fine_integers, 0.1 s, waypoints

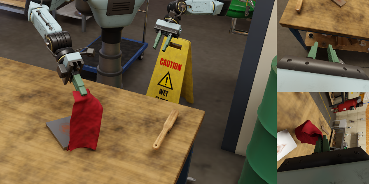R 759 -398 210, 87 13 -48, 48 8 88, 3. L 391 74 149, 46 -58 -67, -77 -64 2, 33. Camera 1809 -737 885, -76 39 -51, 41 91 8
75921,-39764,21023,14612,17080,9989,261,39053,7395,14854,23402,-10949,10282,3277

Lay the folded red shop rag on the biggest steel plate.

72726,-41125,17095,15078,17605,9455,0,39024,7427,14881,23419,-10914,10242,3277
